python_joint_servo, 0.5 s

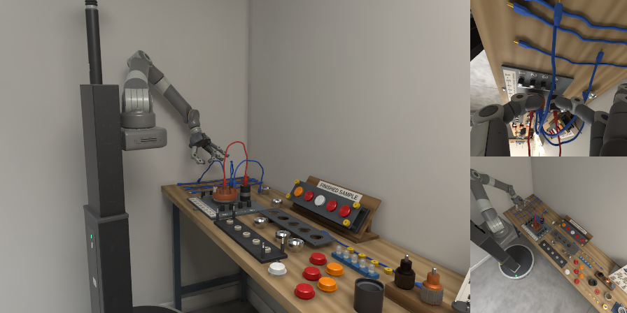R joints -70 57 -44 109 -151 -47 -147, 498 152 155, 7 -49 -87, 100 5 5, 21, tips 0 -23 158, 30 124 158, 0 21 160, -30 124 157. Torso joints 977. Base. Camera -526 -1517 558, 58 80 -18, 81 -59 1
arm.servo_j([-1.219, 0.997, -0.770, 1.902, -2.644, -0.822, -2.569])
arm.gripper.move(0.021)
arm.move_thumb(0.000, -0.023, 0.158)
arm.move_index(0.030, 0.124, 0.158)
arm.move_middle(0.000, 0.021, 0.160)
arm.move_ring(-0.030, 0.124, 0.157)
torso.move(0.977)
base.move(0.000, 0.000, 0.000)

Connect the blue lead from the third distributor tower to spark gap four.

arm.servo_j([-0.951, 0.975, -0.476, 1.828, -2.492, -0.629, -2.816])
arm.move_index(0.030, 0.125, 0.157)
arm.move_middle(0.000, 0.020, 0.160)
